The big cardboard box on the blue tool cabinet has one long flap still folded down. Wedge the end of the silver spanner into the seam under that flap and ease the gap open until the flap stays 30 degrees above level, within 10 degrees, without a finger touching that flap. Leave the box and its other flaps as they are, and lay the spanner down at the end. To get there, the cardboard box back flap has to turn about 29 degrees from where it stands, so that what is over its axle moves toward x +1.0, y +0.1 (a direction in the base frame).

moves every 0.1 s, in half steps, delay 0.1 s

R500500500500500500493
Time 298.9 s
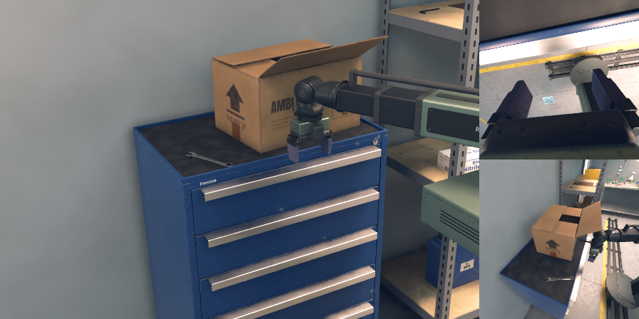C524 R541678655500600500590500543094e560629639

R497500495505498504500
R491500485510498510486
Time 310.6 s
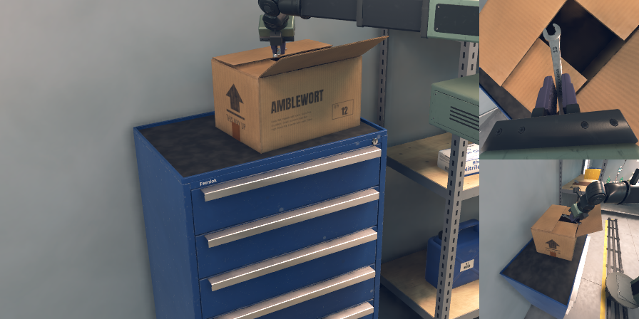C524 R525611696510582556598501482012e538571653

hold
hold
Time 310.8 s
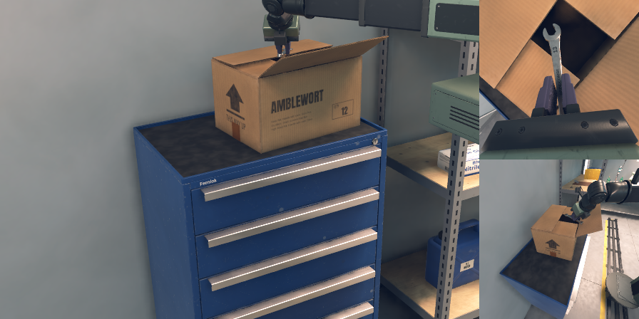C524 R527611695511583555598501480012e541570653

hold
R503508502494500501500
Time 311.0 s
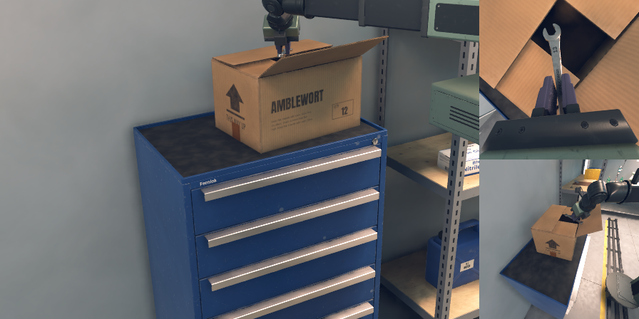C524 R527611695511583555598500480012e541570653

R505514507486500502500
R506518512479500504500
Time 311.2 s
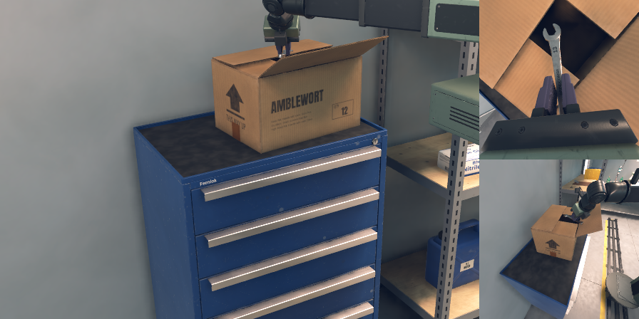C524 R527612696510585552598500480012e541571654

R506518515476500504500
R508518519476502504500
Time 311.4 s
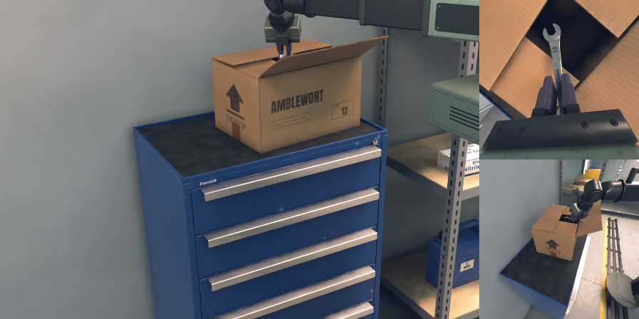C524 R528614697509589545598500480012e542571658

R504516524476500504500
R500512533481500505500
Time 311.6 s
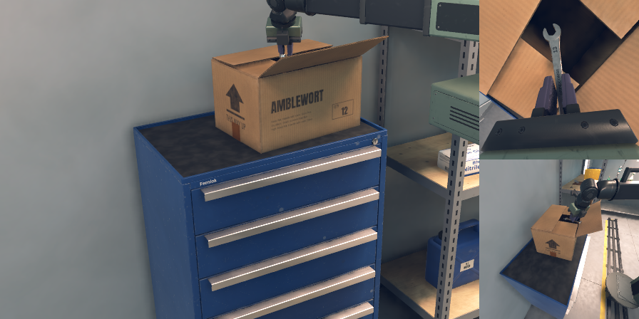C524 R529616699508593536598500480012e543571663

R495508539485500503500
R490504543
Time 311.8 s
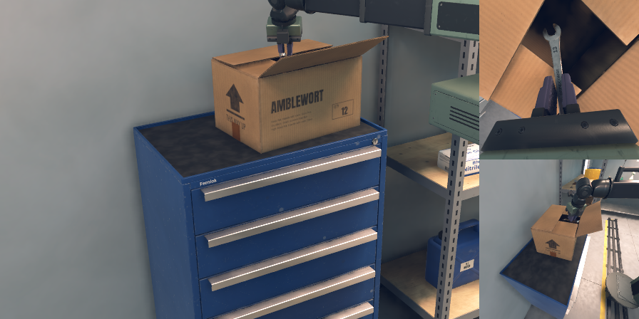C524 R528617705506596528598500480012e543571673

R485500539500500500500
R487494526511500499500
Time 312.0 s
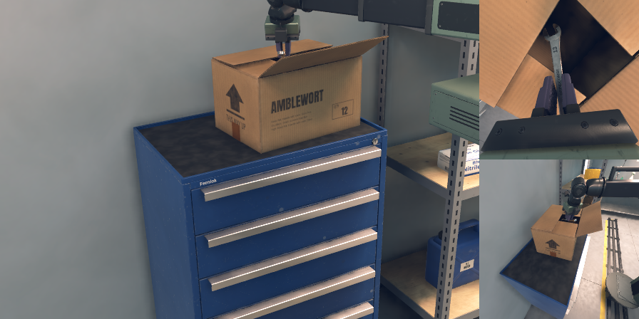C524 R527617708506596527598500480012e542571676

R489488511521500496500
R493484499525500494500
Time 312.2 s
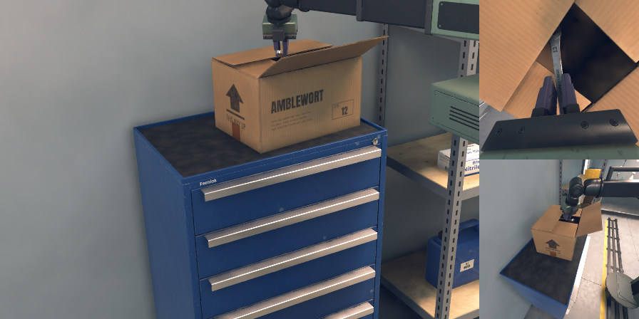C524 R526617711507594532598500480012e540571677

R497482495527500495500
R495480496525500497500
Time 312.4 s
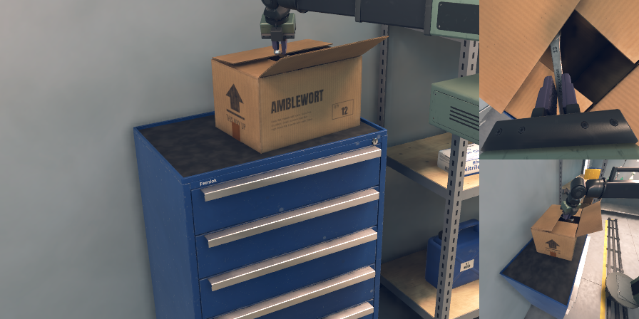C524 R525615710509591541598500480012e539571674

R496480499524500496500
R493480502522500494500
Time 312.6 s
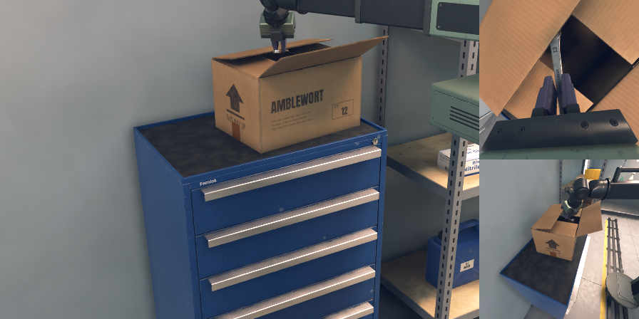C524 R524612710510585551598500480012e538571668

R492480507521500496500
R494484508517500498500
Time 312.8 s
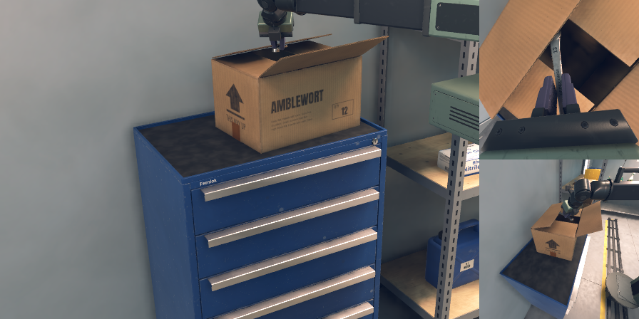C524 R524611710512582556598500480012e537571667

R495488506512500497500
R498492503
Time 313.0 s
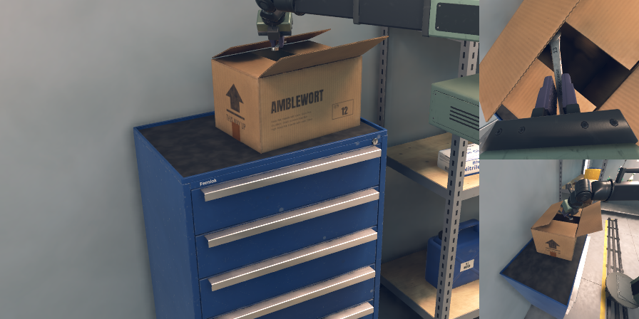C524 R523609711512578561598500480012e536571665

hold
hold
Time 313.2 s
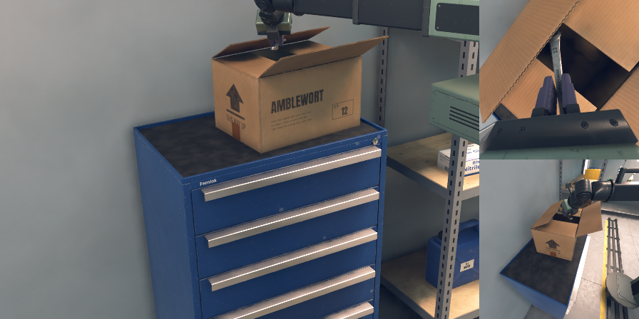C524 R523608712513577562598500480012e535571665

R490504477496492499500
R479510453490484500500
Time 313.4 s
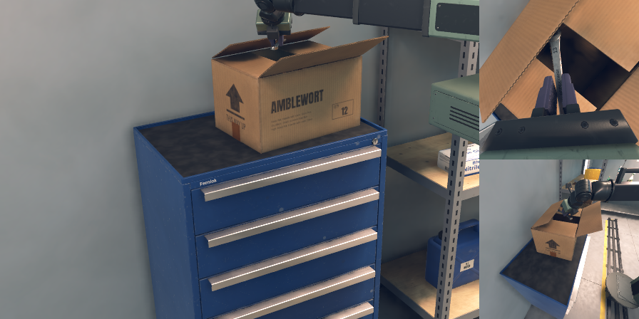C524 R523608711512578562598500480012e535571665

R468512437489478501500
R459512430489472501500
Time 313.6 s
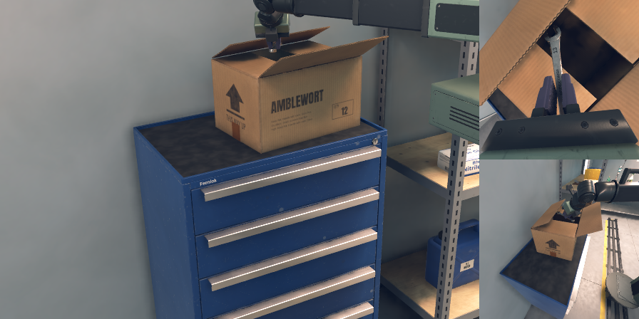C524 R520610705508580559599499488012e535571661

R449510429490466503500
R442506432493464502500
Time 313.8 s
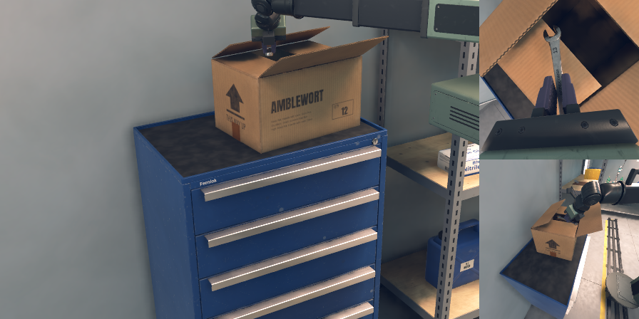C524 R515611697501582557600499499012e534571655

R438504439496464502500
R438500446499462504500
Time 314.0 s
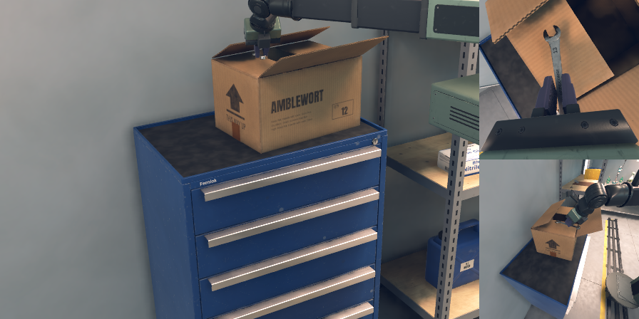C524 R508611690492583555599500513012e533571650

R439498452502462504500
R439496452505462504500
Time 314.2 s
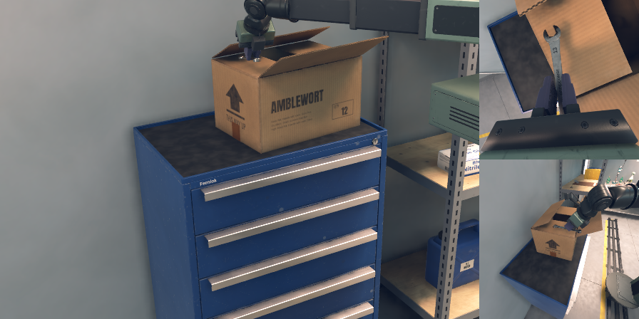C524 R501611684484583553596502527012e530571645

R437494454505464504500
R435492454505464504500
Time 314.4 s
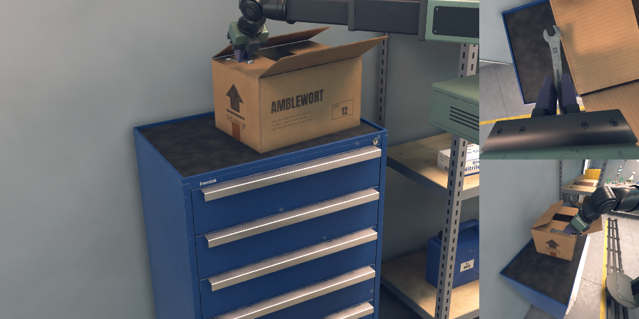C524 R494611679475582552591502541012e528571641

R436492455506464505500
R439492455508464506500
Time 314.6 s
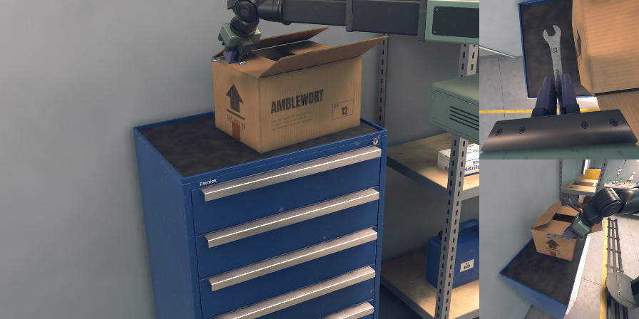C524 R487610674467581549585502553012e525571638

R443490456509466505500
R450490461508470503500
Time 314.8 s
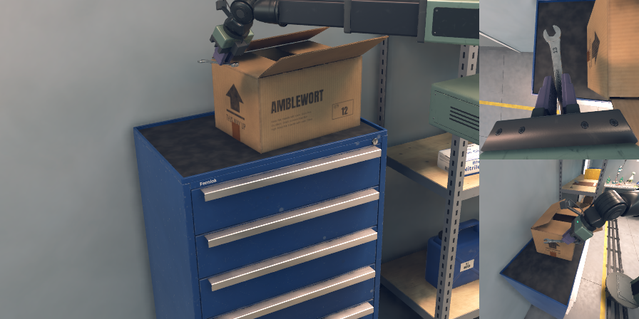C524 R480609669459578547577502564012e523571634

R459492468508476503500
R470494477505482504500
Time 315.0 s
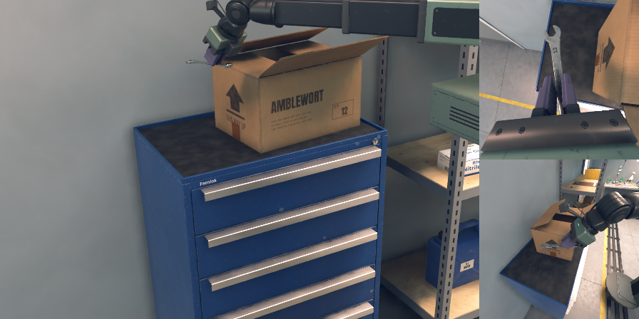C524 R475608665454577544570500572012e520571632

R484496488
R495498496502498501500
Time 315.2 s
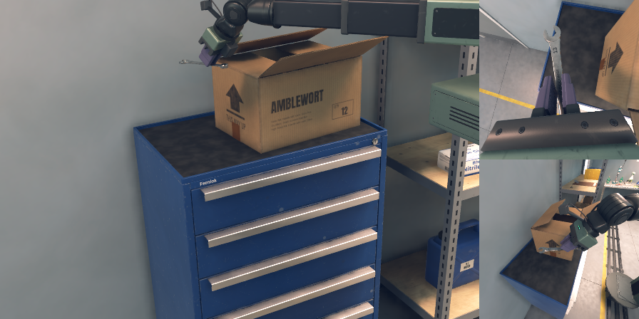C524 R472607662450575543565500576012e519571630

hold
hold
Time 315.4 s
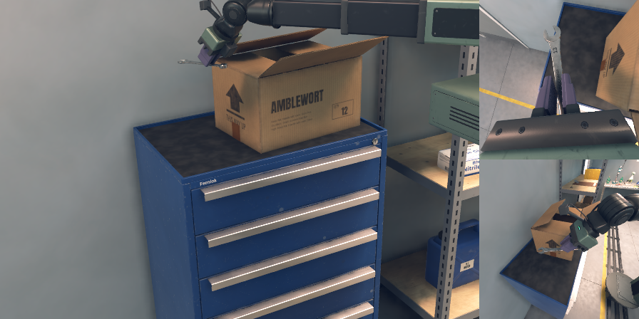C524 R472607662450575543565500576012e519571630

hold
R500504500
R500512500e502512501
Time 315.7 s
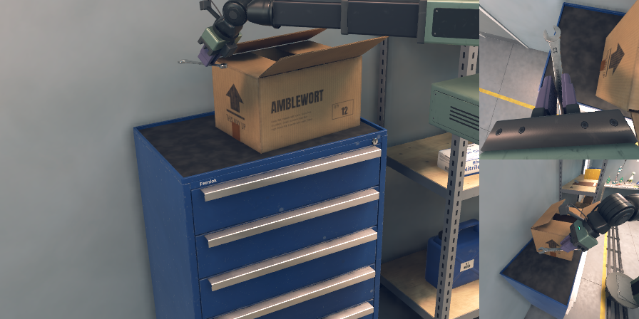C524 R472607662450575543565500576012e519571630

R500522500e502522501
R500530500e502530501
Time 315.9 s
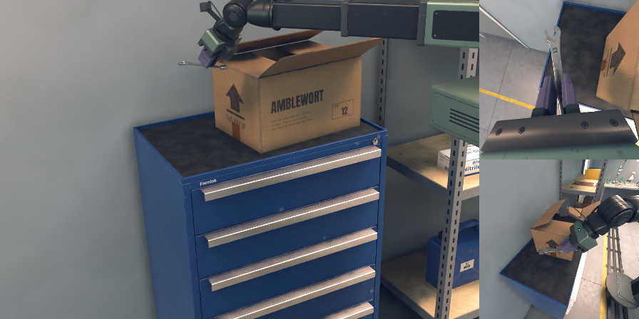C524 R472609662450575543565500576012e519572630

R500536500e502538501
R500544500e500540503
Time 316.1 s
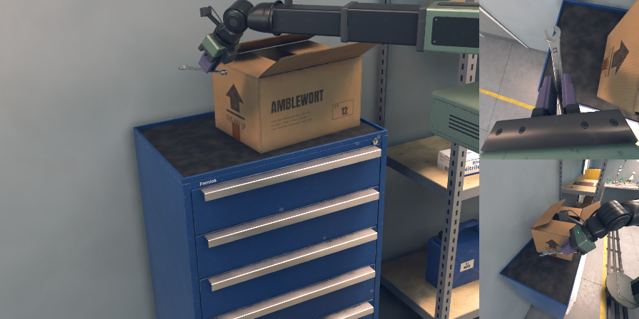C524 R472614662450575543565500576012e519577630

R500552500e498542503
R500556500e496544505
